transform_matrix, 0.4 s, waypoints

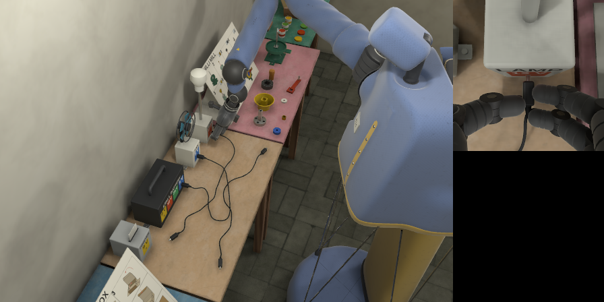R 617 -370 43, 30 -12 -95, -38 -93 0, 5, tips 0 -15 159, 15 13 162, -15 11 161. Base. Camera 555 1101 1501, 1 -69 -73, -100 -2 0
matrix: 0.874 -0.380 0.302 0.617 -0.359 -0.925 -0.125 -0.370 0.327 0.000 -0.945 0.043; gripper: 0.005; thumb: 0.000 -0.015 0.159; index: 0.015 0.013 0.162; middle: -0.015 0.011 0.161
base: 0.000 0.000 0.000

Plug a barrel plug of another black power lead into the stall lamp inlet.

matrix: 0.875 -0.378 0.302 0.625 -0.358 -0.926 -0.120 -0.373 0.325 -0.003 -0.946 0.042; gripper: 0.000; thumb: 0.000 -0.001 0.151; index: 0.015 -0.002 0.153; middle: -0.015 -0.001 0.153
